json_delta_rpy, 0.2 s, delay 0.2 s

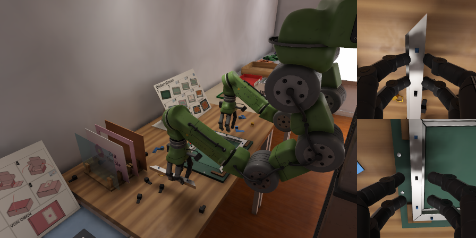R 424 -238 76, 0 3 -100, -2 100 3, 30, tips 19 -23 146, 18 23 147, -18 23 146, -18 -23 146. L 405 221 79, 1 -3 -100, -2 100 -3, 14, tips 19 15 146, 18 -15 146, -18 -15 146, -18 15 146. Base. Camera -10 782 668, 53 -72 -44, -82 -58 -3

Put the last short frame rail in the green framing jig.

{"right": {"position": {"x": 0.1, "y": -0.3, "z": -0.1}}, "left": {"position": {"x": -5.6, "y": -52.5, "z": -0.4}, "grip": 0.00}}
